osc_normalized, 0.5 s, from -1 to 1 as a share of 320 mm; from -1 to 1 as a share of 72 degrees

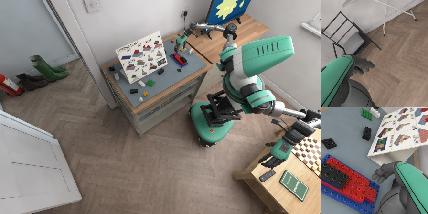R 345 -556 98, 0 1 -100, 96 29 1, 73, tips 15 3 125, 24 91 125, 6 91 125, -10 40 65, -22 39 59. L 244 500 266, 0 1 -100, -77 -64 0, 96, tips 15 12 123, 21 -106 124, 4 -106 125, -13 -107 122, -28 -104 102. Base. Camera 865 476 1054, -16 -44 -88, -96 26 4

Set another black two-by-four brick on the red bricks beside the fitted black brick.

[0.323, -0.207, 0.000, 0.000, -0.001, -0.033, -0.66, 0.000, 0.000, 0.000, 0.000, 0.000, 0.000, 0.000, 0.000, 0.000, 0.000, 0.003, 0.003, 0.000, 0.000, 0.000, 0.000, 0.000, 0.000, 0.000, 0.000, 0.000, -1.00, 0.000, 0.000, 0.000, 0.000, 0.000, 0.000, 0.000, 0.000, 0.000, 0.000, 0.000, 0.000, 0.000, 0.000, 0.000, 0.000, 0.000, 0.000]
